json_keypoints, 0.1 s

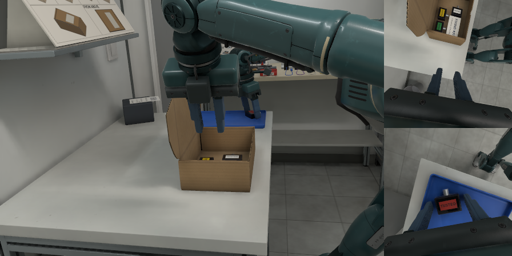R 396 -367 20, -17 -11 -98, -53 85 -1, 68. L 414 328 201, 0 -38 -92, -100 -2 0, 26. Base. Camera 298 901 387, 24 -92 -31, -97 -23 -8
{"right": {"points": [416.2, -352.9, 137.5, 419.7, -403.8, 20.4, 372.8, -329.3, 19.6]}, "left": {"points": [414.2, 373.9, 312.1, 391.5, 327.5, 201.4, 437.5, 328.2, 201.2]}, "base": [0.0, 0.0, 0.000]}

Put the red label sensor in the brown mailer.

{"right": {"points": [415.9, -353.0, 137.3, 409.3, -387.5, 20.0, 383.0, -345.9, 19.6]}, "left": {"points": [414.4, 373.7, 312.0, 391.7, 327.2, 201.3, 437.7, 328.0, 201.1]}, "base": [0.1, 0.0, 0.000]}
